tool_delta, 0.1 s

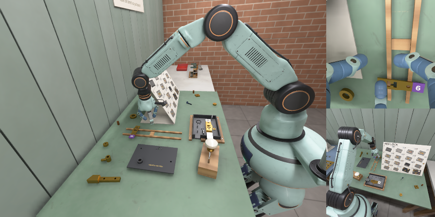R -94 433 664, 5 97 22, -69 19 -70, 41, tips 0 -29 147, 25 14 147, -24 14 147. Base. Camera 524, -3 49 87, 100 6 0

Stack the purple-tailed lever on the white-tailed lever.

R472529500507496465499t500500500i500500500m500500500 B500500500
